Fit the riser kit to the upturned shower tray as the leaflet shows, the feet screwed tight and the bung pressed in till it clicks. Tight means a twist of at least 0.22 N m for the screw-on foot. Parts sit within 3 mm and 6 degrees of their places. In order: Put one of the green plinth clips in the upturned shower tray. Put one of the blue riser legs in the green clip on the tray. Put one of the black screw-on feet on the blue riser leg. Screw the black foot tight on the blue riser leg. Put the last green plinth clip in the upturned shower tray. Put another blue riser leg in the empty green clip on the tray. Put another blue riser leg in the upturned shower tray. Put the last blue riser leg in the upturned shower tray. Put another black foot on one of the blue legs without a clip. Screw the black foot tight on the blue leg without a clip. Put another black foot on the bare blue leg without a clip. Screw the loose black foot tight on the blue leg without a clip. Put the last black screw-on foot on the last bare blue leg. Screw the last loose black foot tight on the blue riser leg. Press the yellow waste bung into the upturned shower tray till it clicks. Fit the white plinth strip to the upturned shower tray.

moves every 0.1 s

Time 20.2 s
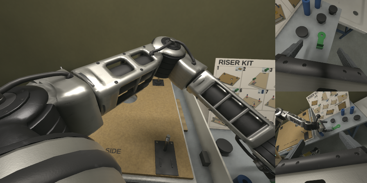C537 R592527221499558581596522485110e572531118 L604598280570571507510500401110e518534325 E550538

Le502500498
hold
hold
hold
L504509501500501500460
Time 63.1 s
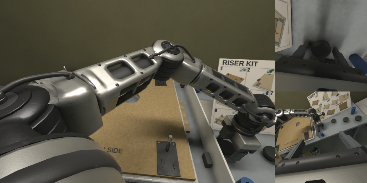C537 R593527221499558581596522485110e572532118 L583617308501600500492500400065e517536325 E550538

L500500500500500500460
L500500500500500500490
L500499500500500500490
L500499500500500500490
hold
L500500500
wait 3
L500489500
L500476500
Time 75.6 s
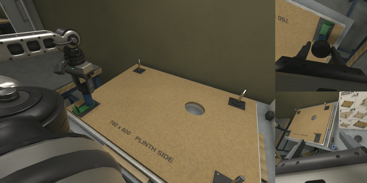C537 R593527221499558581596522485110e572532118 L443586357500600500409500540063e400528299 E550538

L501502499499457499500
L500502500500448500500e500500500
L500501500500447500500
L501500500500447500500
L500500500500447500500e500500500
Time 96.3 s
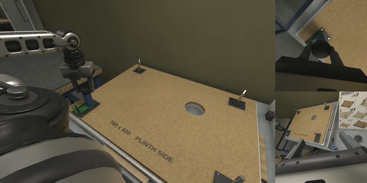C537 R593527221499558581596522485110e572532118 L443587357501600501600499495052e400523299 E550538

L501500501500553501500e501503503
L502500501501553501500
L502500501501554501500
L502500501501554501500e500502501
L502500500501554501500
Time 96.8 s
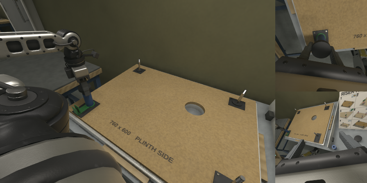C537 R593527221499558581596522485110e572532118 L443587357500600499549499413052e400524299 E550538

L502500500501554501500e499505500
L503500500501554500500
L503500500501554500500
L503500500501554499500
L503500499501554499500e499503498
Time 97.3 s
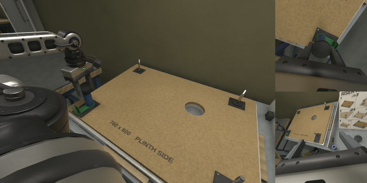C537 R593527221499558581596522485110e572532118 L443588357499600500452499412052e400525300 E550538

L503500499500554499500
L503500499500554500500
L502500499500554500500e499503499
L502500498500554500500
L502500498499554500500
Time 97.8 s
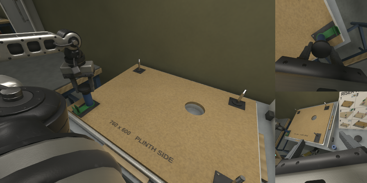C537 R593527221499558581596522485110e572532118 L443587357500600501400500494052e400526299 E550538

L502500498499553500500e500503501
L501500498500537501500
L501500498500516500500
hold
hold
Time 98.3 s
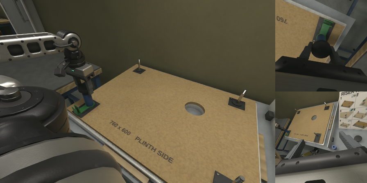C537 R593527221499558581596522485110e572532118 L443588357500600501411500546052e400527299 E550538

L500500500500500500500
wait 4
L500500500500500500514
L500500500500500500511
hold
hold
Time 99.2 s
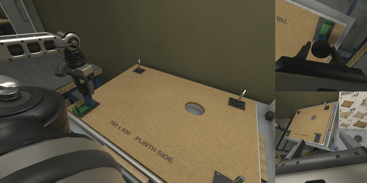C537 R593527221499558581596522485110e572532118 L443588357500600501412500547063e400527299 E550538

L500500499500487500500
L501500499499466500500
L501500499499452500500e501500502
L500500500500448500500
L500500500500447499500
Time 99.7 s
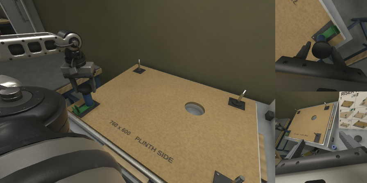C537 R593527221499558581596522485110e572532118 L443588357500600500401500486063e400526300 E550538

L500500500500446499500e500500500
L500500500500446499500
L500500500500447499500
L500500500500447499500
L500500500500447499500e500499499
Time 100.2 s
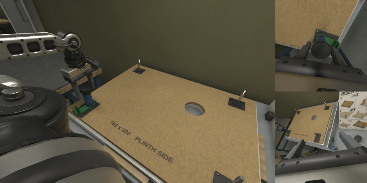C537 R593527221499558581596522485110e572532118 L443588357501600501451501413063e400525299 E550538

L500500500500447499500
L501500500500447500500e500499500
L501500500499446500500
L500500500499446499500e500499500
L500500500500447499500
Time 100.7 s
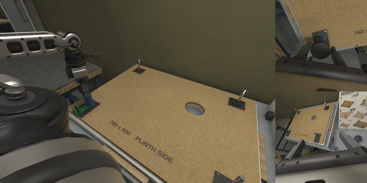C537 R593527221499558581596522485110e572532118 L444588357501600501556500417063e400524299 E550538

L500500500500447499500
L500500500500447499500e499499498
L499500500500447500500
L500500500500447500500
L500500500500446500500e500499500
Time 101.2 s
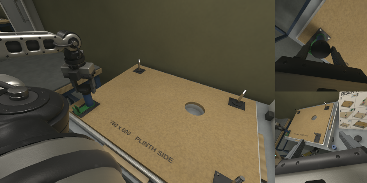C537 R593527221499558581596522485110e572532118 L443588357500600502600500492063e400522299 E550538

L500500500500446499500
L500500500500447499500
L500500500500447499500e501498501
L500500500500447499500
L500500500500447499500
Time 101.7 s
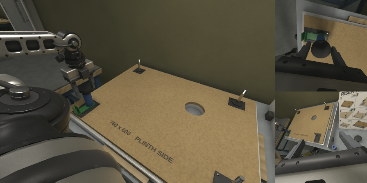C537 R593527221499558581596522485110e572532118 L444588357500600502551498586063e400522299 E550538

L500500500499447499500e501498501
L500500500499446499500
L500500500500446500500e501500502
L500500500500459500500
L500500500500481499500
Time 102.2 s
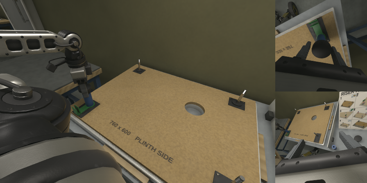C537 R593527221499558581596522485110e572532118 L444588357499600501461498592063e401521299 E550538

L500500500500495500500
hold
L500500500
L500500500500500500481
hold
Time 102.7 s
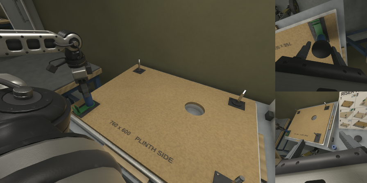C537 R593527221499558581596522485110e572532118 L443588357499600501457498590062e401520299 E550538

hold
L500500499
L500500499499513500500
L500500499499534500500
L500500499499548501490
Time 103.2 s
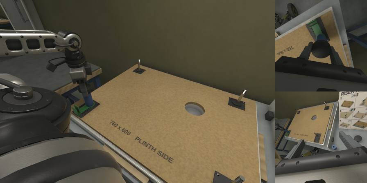C537 R593527221499558581596522485110e572532118 L443588357500600502479498598052e401520299 E550538

L500500499499553501500e499505500
L500500500499554501500
L500500500499554502500
L500500500499553502500e500504502
L500500500499553502500
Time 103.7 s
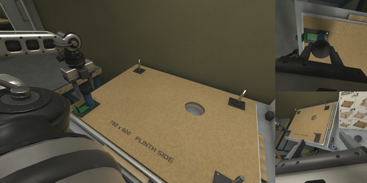C537 R593527221499558581596522485110e572532118 L443588357500600502571498570052e400522299 E550538

L500500501500554502500
L500500501500554503500
L500500501500554503500e501503503
L501500501500554503500
L501500501501554504500
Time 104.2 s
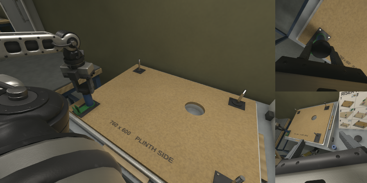C537 R593527221499558581596522485110e572532118 L443588357502600501599498487052e400523299 E550538

L501500501501554504500e501501503
L502500501502554503500
L502500501502554502500e500503501
L502500501502554502500
L503500501502554502500
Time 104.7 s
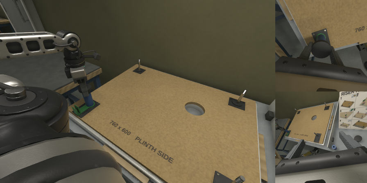C537 R593527221499558581596522485110e572532118 L443588357500600500533500405052e400524299 E550538

L503500501503554501500e499504499
L503500500502554500500
L503500500502554500500
L503500500502554500500
L503500499502554500500e499503498
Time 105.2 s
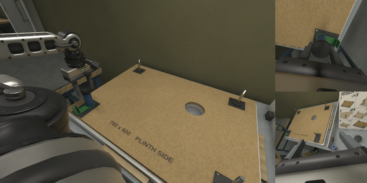C537 R593527221499558581596522485110e572532118 L443588357499600500438500422052e400525300 E550538

L503500499501555500500
L503500499500557500500
L500500500500482500490e501501502
L499500501
L499500501
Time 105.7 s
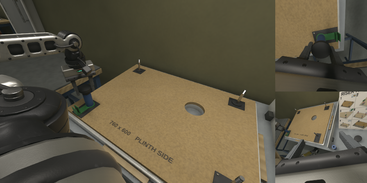C537 R593527221499558581596522485110e571532118 L443588357499600501419500442052e400526299 E550538

hold
hold
L500500501500508500500
L499500501500517500500
L500500501500522500500
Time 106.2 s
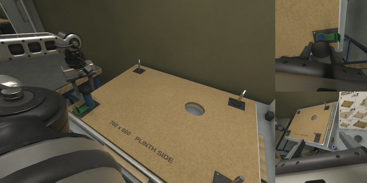C537 R593527221499558581596522485110e571532118 L443588357499600501418499443052e400526300 E550538

L500500500500522500500
L500500499500516500500
L500500499
hold
hold
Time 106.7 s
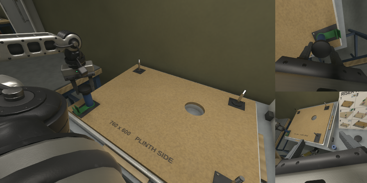C537 R593527221499558581596522485110e571532118 L443588357499600502408500462052e400525299 E550538

L500500499499503500524
hold
L500500499500503500500
hold
hold
